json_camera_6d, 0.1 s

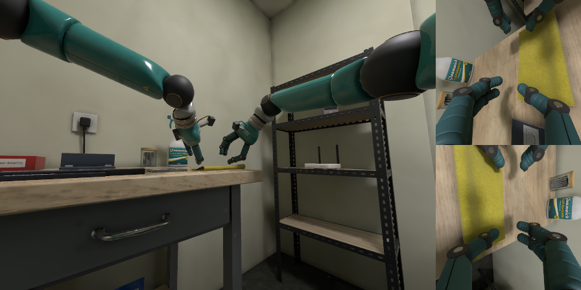R 36 41 603, -60 73 32, -46 -65 61, 29, tips 0 -24 145, 12 22 146, -12 22 147. L -74 36 538, 7 66 75, 46 64 -61, 27, tips 0 24 145, 12 -18 146, -12 -22 146. Camera 878, 0 -99 10
{"right": {"position": [0.036, 0.041, 0.603], "rotation": [-0.655, -0.214, -0.725, -0.462, -0.646, 0.608], "gripper": 0.029, "thumb": [0.000, -0.024, 0.145], "index": [0.012, 0.022, 0.146], "middle": [-0.012, 0.022, 0.147]}, "left": {"position": [-0.074, 0.036, 0.538], "rotation": [0.887, -0.381, 0.260, 0.456, 0.644, -0.614], "gripper": 0.027, "thumb": [0.000, 0.024, 0.145], "index": [0.012, -0.018, 0.146], "middle": [-0.012, -0.022, 0.146]}}

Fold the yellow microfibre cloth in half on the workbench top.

{"right": {"position": [0.025, 0.039, 0.616], "rotation": [-0.655, -0.211, -0.725, -0.446, -0.667, 0.597], "gripper": 0.030, "thumb": [0.000, -0.024, 0.145], "index": [0.012, 0.023, 0.147], "middle": [-0.012, 0.023, 0.146]}, "left": {"position": [-0.085, 0.035, 0.551], "rotation": [0.894, -0.373, 0.248, 0.445, 0.667, -0.597], "gripper": 0.030, "thumb": [0.000, 0.024, 0.145], "index": [0.012, -0.023, 0.147], "middle": [-0.012, -0.023, 0.146]}}
